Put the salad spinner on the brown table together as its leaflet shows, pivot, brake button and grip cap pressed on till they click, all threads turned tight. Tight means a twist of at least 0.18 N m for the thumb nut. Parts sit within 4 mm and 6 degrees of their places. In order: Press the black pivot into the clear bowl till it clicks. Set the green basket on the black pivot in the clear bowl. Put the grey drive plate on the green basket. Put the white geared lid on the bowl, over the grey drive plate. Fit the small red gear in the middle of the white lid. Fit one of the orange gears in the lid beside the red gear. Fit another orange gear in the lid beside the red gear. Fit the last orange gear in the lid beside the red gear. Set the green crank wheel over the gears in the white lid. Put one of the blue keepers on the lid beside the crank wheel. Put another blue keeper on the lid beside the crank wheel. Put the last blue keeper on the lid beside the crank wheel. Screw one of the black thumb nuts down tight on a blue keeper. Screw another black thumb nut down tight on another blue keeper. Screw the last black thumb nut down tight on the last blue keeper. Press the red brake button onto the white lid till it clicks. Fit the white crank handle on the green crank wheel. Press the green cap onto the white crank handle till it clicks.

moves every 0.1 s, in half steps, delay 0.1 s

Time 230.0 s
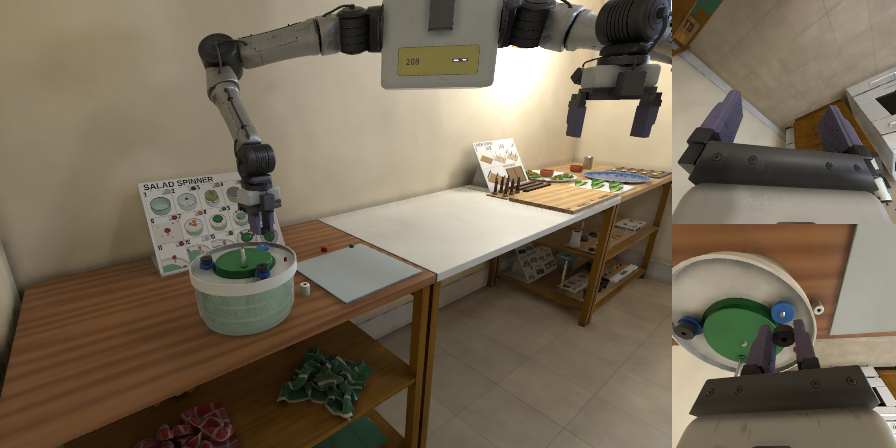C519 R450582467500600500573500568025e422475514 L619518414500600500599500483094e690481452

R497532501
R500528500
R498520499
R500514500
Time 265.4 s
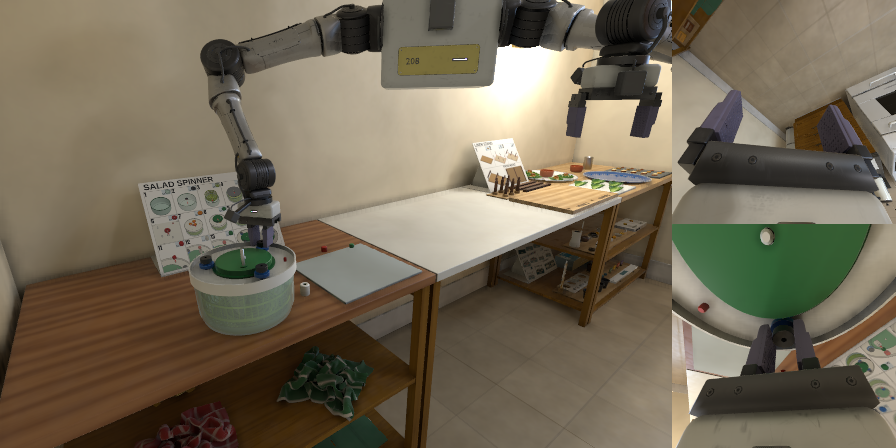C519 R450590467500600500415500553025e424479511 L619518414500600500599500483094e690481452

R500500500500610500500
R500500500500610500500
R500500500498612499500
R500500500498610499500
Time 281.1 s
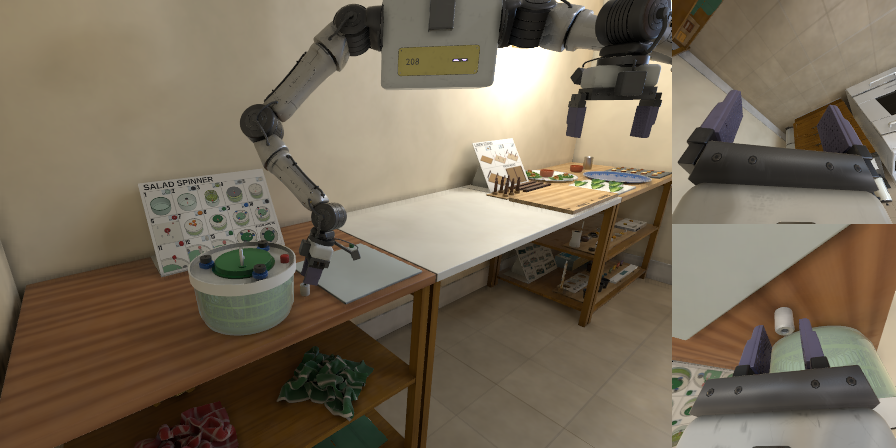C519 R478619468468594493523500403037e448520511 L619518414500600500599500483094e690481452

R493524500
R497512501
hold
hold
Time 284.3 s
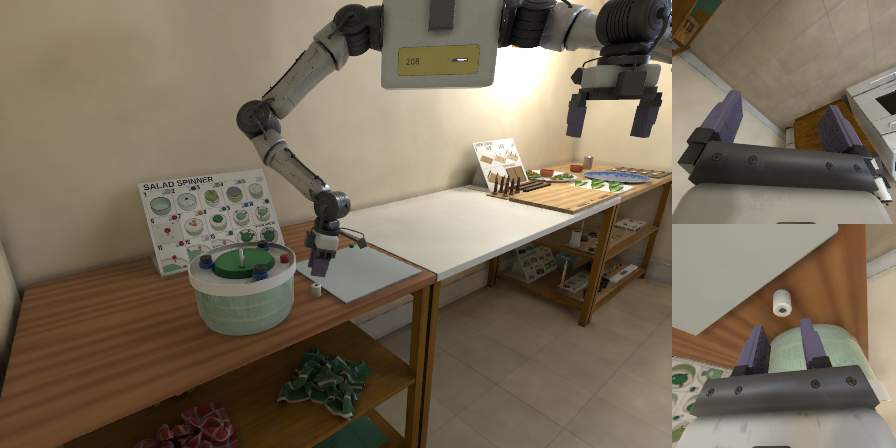C519 R484608466488599498522500402040e442514511 L618518414500600500599500483094e691481452

R500514500508502467500
R503518499504502481500e498496496
R500516500
R498510499
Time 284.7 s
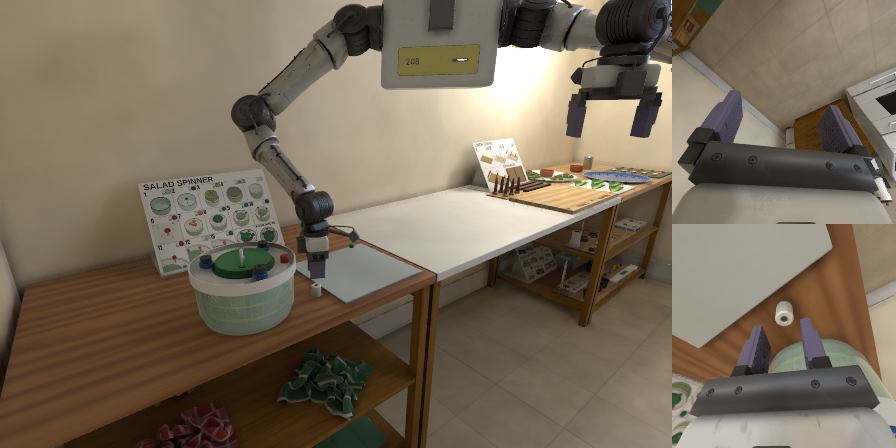C519 R484611466500600500521500402040e441513512 L619518414500600500599500483094e691481452

hold
hold
hold
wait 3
R500518500
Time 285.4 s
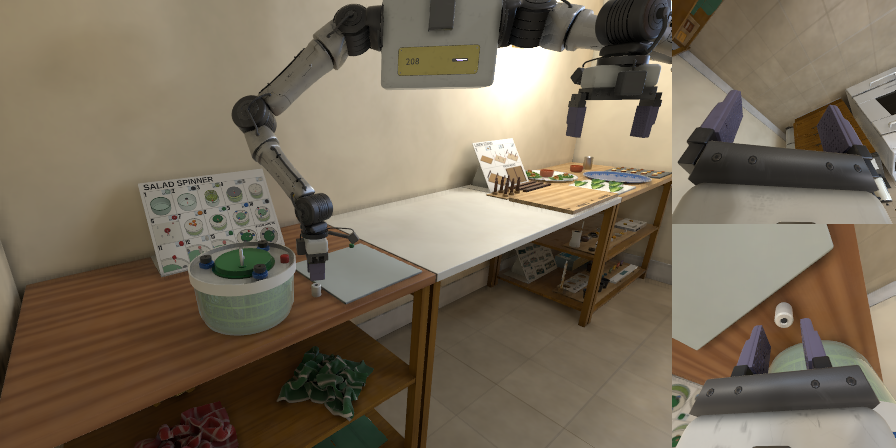C519 R484612466500600500521500402040e441513512 L619518414500600500599500483094e690481452

R500536500500498500500
R502544501
R500540500
R499532502
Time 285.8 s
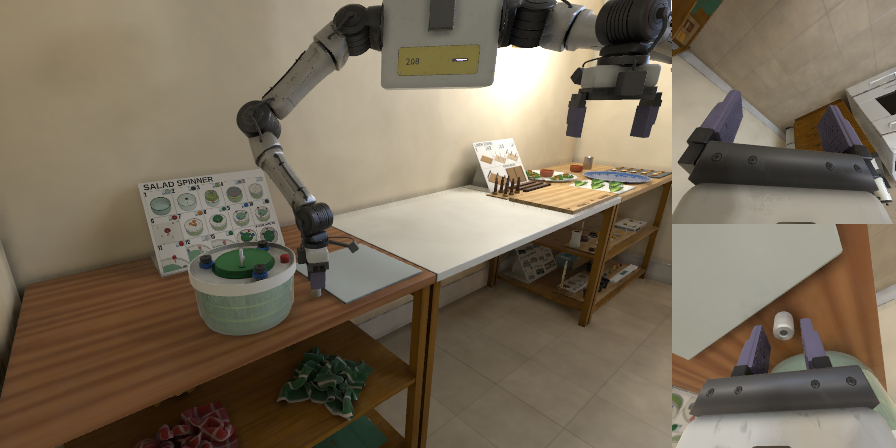C519 R484621466500600500522500402040e446517511 L619518414500600500599500483094e690481452

R500520500
R498510499
hold
R500500500
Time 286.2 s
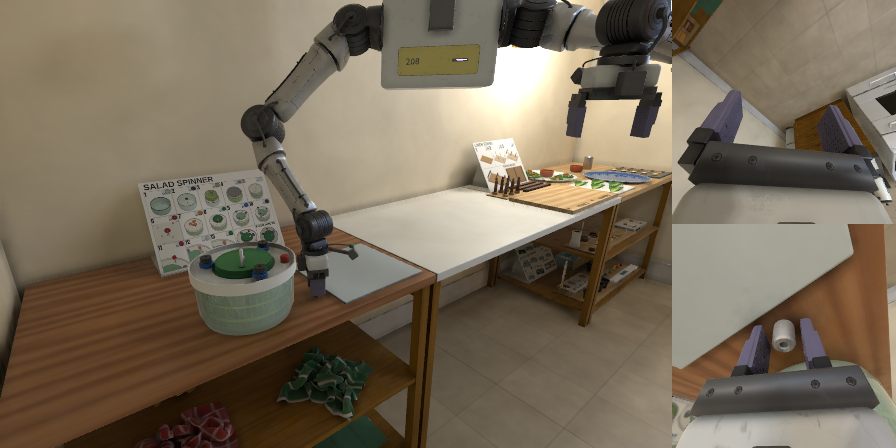C519 R484623466500600500522500402040e447519510 L619518414500600500599500483094e690481452

R502500501500500500460
hold
hold
hold
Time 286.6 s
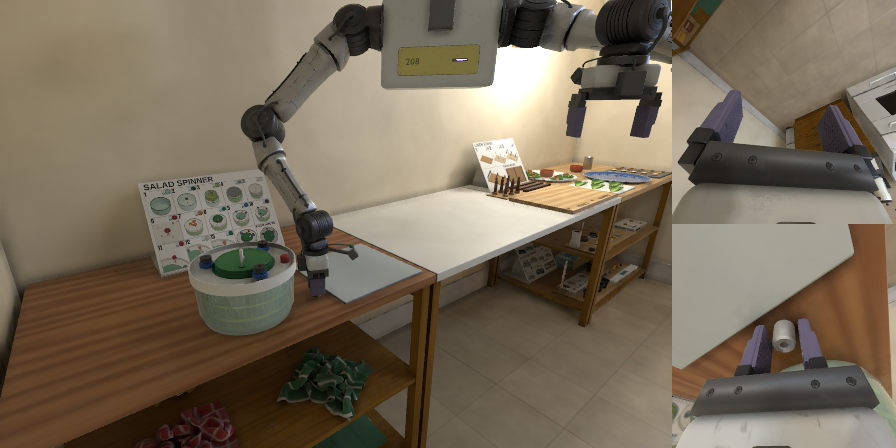C519 R484623466500600500522500402026e447519510 L619518414500600500599500483094e690481452

hold
hold
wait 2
R500474500
R500444500
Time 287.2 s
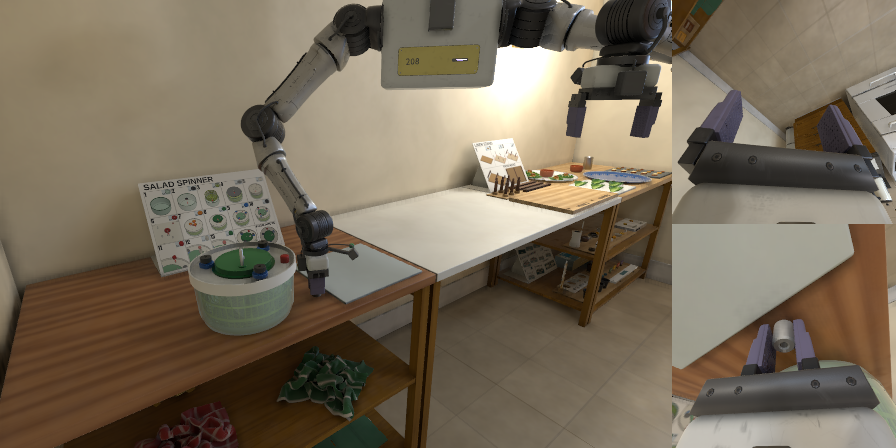C519 R485621466500600500522500402025e446518511 L619518414500600500599500483094e690481452

R497416498e457454507
R498398499e452446506
R500390500e453444512
R497390501e458444512
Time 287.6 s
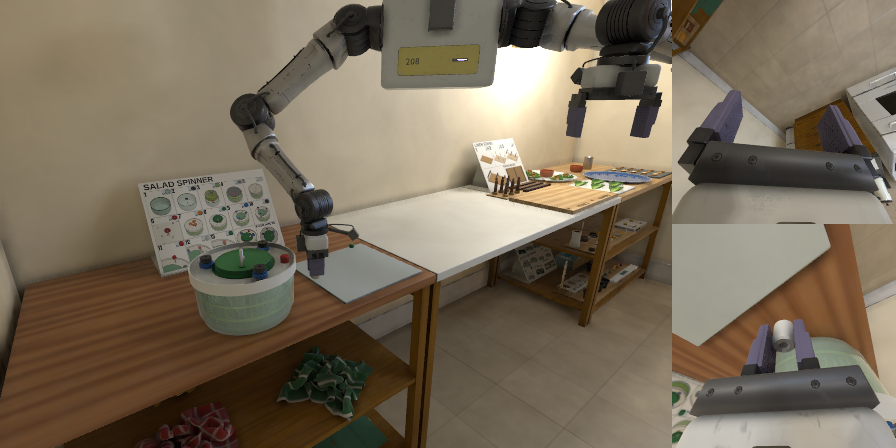C519 R484600466500600500522500402025e437507513 L619518414500600500599500483094e690481452

R487394491e461442507
R470402477
R446428458
R425452444
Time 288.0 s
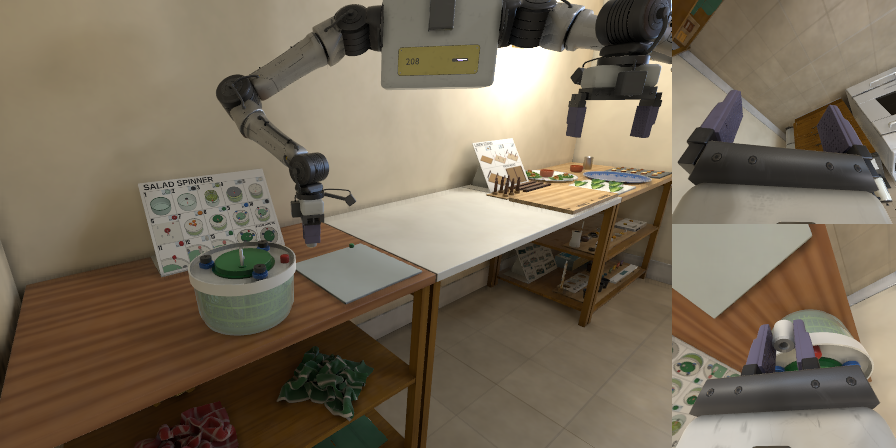C519 R480581463500600500522500402025e429496514 L619518414500600500599500483094e691481452

R416466435
R412468433
R414470434
R416470435
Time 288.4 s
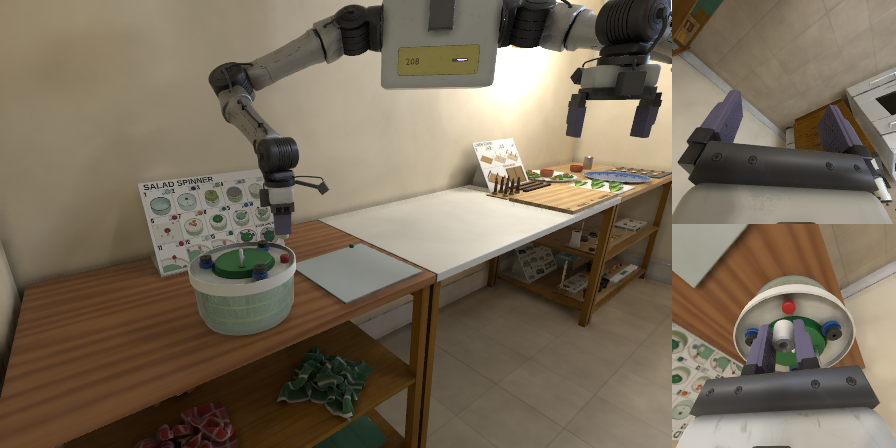C519 R462574449500600500522500402025e427490512 L619518414500600500599500483094e690481452

R425472444
R438476453
R458484466
R473492479
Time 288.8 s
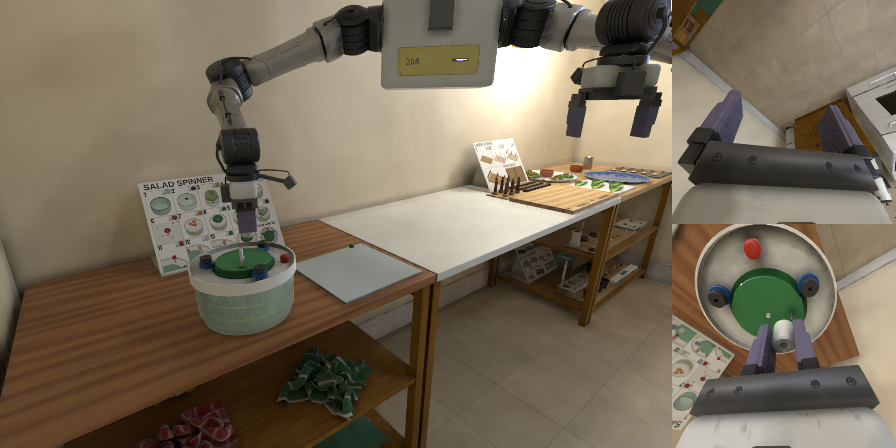C519 R446568437500600500522500402025e427488509 L619518414500600500599500483094e690481452

R487496491
R497498498
hold
hold
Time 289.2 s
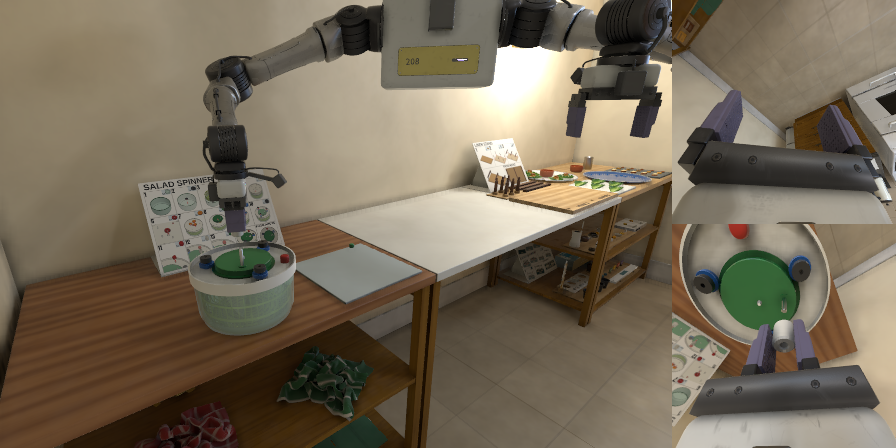C519 R444568436500600500522500402025e428488508 L619518414500600500599500483094e690481452

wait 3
R497520501e503504495
R494538501e507510490
R497542501
R500536500
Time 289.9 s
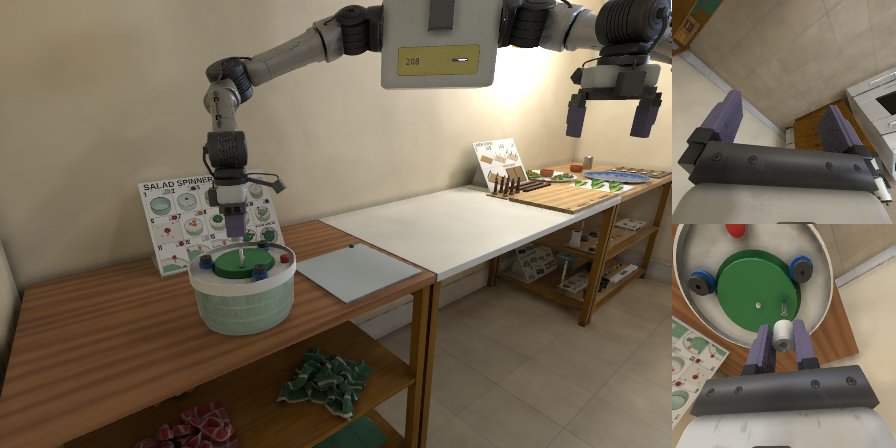C519 R443574436500600500522500402025e429490507 L619518414500600500599500483094e690482452

R500536500
R500534500
R503546502
R509550504500500500500
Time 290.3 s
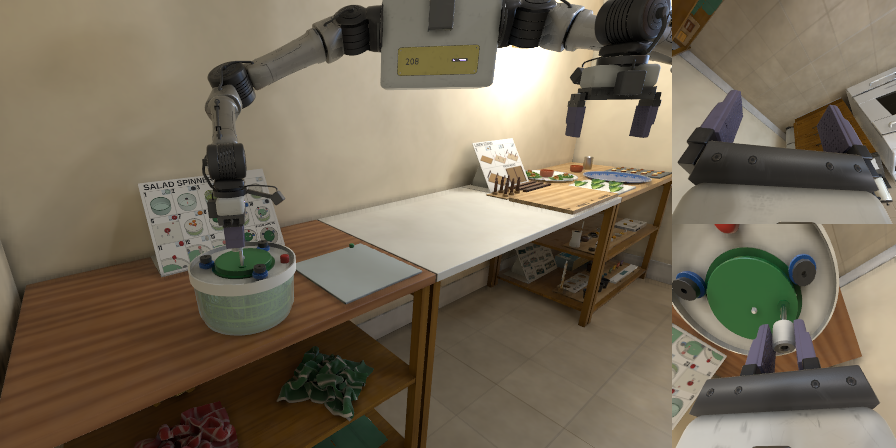C519 R442579435500600500522500402025e431493505 L618518414500600500599500483094e690482452

R507544507
R507542507
R507542507
hold
